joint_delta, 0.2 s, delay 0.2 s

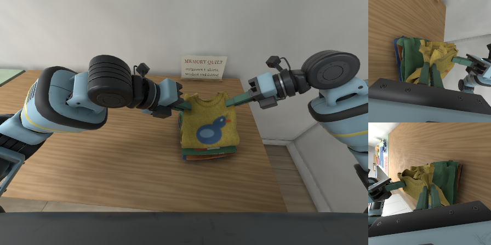R joints 80 46 -31 116 92 -79 38, 503 -149 959, 20 73 -66, 36 -68 -64, 7. L joints 101 33 -61 124 65 -68 82, 482 -5 963, 36 -66 -66, -19 -74 64, 6. Torso joints 338. Base. Head 0 52. Camera 212 0 1232, 62 0 -79, 0 -100 0

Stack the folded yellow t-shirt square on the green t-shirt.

R498469483412547474480499 L450510517437581557441501 B500500500 E501500
